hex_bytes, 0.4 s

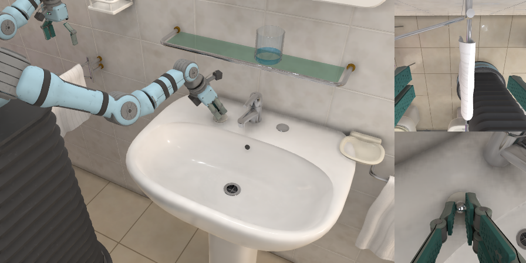R 52 764 1038, 44 86 27, 51 0 -86, 14. L -543 638 1348, 0 100 0, 87 0 -49, 120. Camera 1643, -2 64 77, 100 3 0

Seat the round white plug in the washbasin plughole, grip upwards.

7C88857747F2819819F00800800800800800800000
